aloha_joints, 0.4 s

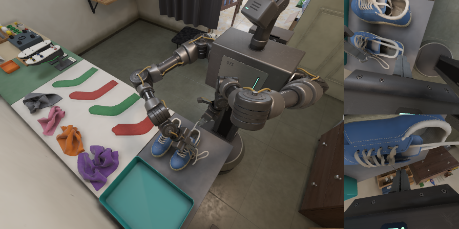R joints 79 24 -85 97 -61 18 68, 460 -10 115, -29 59 -75, -96 -19 21, 2. L joints 110 -16 -105 134 -69 -19 151, 318 -54 140, 27 -23 -93, -96 -9 -26, 0. Torso joints 719. Base. Camera 767 148 920, -41 -39 -83, -65 76 -4
[1.915, -0.271, -1.827, 2.333, -1.203, -0.340, 2.641, 0.00, 1.376, 0.418, -1.489, 1.699, -1.065, 0.311, 1.195, 0.01, 0.719, 0.000, 0.000, 0.000]

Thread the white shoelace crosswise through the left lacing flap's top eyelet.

[1.915, -0.271, -1.827, 2.333, -1.203, -0.341, 2.641, 0.00, 1.350, 0.452, -1.486, 1.707, -1.039, 0.321, 1.146, 0.00, 0.719, 0.000, 0.000, 0.000]
